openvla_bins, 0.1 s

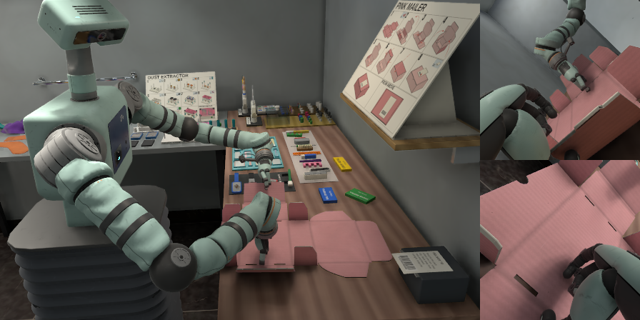R 62 279 1073, 3 98 17, 12 -17 98, 29, tips 13 11 91, 13 67 91, 5 37 63. L 86 104 1306, 9 99 -9, -5 10 99, 29, tips 13 -11 91, 13 -68 91, 5 -37 62. Base. Camera 688, -6 -92 -40

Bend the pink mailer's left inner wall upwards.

128 128 128 128 128 128 97 128 128 128 128 128 128 128 128 128 127 125 113 128 128 128 90 128 128 128 128 128 128 128 128 128 128 128 128
